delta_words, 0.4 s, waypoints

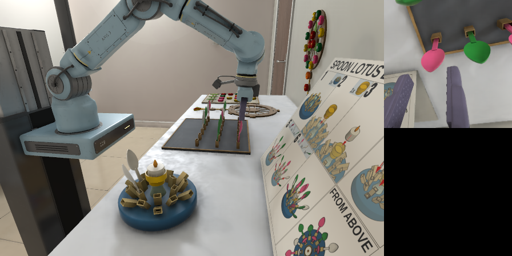R 156 191 677, -7 100 2, 21 0 98, 40. Camera 315, -1 33 94, 100 4 0

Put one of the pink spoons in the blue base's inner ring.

R left 4 down 52 cw 1
